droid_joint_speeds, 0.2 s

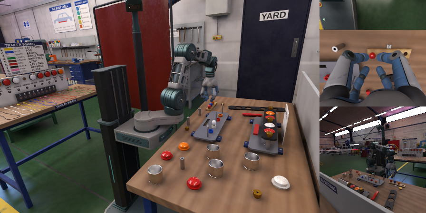R joints -30 -45 18 97 0 65 30, 305 463 90, 0 0 -100, 71 71 0, 36, tips 0 -27 157, 27 0 158, 0 28 157, -27 0 157. Torso joints 540. Base. Camera 642 -802 524, -48 80 -35, 87 49 -7

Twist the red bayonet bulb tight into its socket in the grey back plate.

[0.03, -0.03, 0.13, 0.15, 0.01, -0.27, 0.00, 0.78, 0.000, 0.000, 0.000, 0.000, 0.000, 0.000, 0.000, 0.000, 0.000, 0.000, 0.000, 0.000, 0.000, 0.000, 0.000, 0.00]
